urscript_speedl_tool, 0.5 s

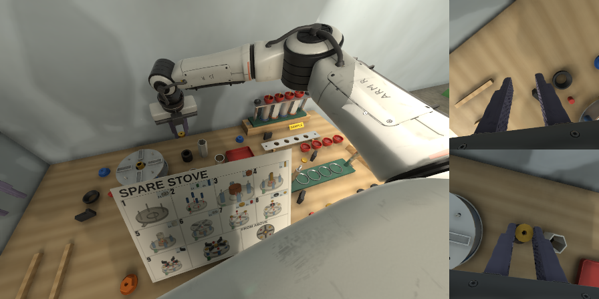R -170 399 435, -12 95 29, 92 0 39, 27. L -574 393 156, 0 100 0, 16 0 99, 36. Base. Head -24 49. Camera 1369, 0 75 66, 100 0 0

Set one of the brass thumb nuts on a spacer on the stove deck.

speedl(in_tool([0.014, -0.221, 0.035, 0.08, 0.01, -0.24]), a=5) # right
rq_move(255) # right
speedl(in_tool([0.000, 0.000, 0.000, 0.00, 0.00, 0.00]), a=5) # left
rq_move(184) # left
set_base([0.000, 0.000, 0.000])
set_head([0.00, 0.00])
